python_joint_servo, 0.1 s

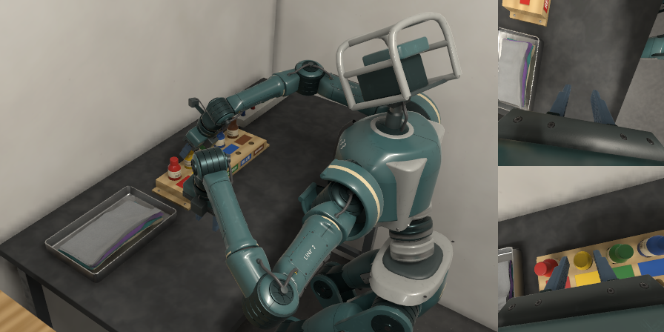R joints 99 -1 -100 70 -110 76 78, 591 65 93, 54 -3 -84, -4 -100 1, 46. L joints 118 97 -89 127 -70 100 -56, 307 361 171, 17 -20 -96, -98 1 -18, 38. Torso joints 294. Base. Camera -274 1147 1031, 42 -69 -58, -84 -54 4
right.servo_j([1.730, -0.025, -1.742, 1.215, -1.927, 1.320, 1.360])
right.gripper.move(0.046)
left.servo_j([2.058, 1.685, -1.553, 2.221, -1.225, 1.737, -0.978])
left.gripper.move(0.038)
torso.move(0.294)
base.move(0.000, 0.000, 0.000)

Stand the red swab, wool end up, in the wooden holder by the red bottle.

right.servo_j([1.737, -0.024, -1.737, 1.217, -1.922, 1.326, 1.357])
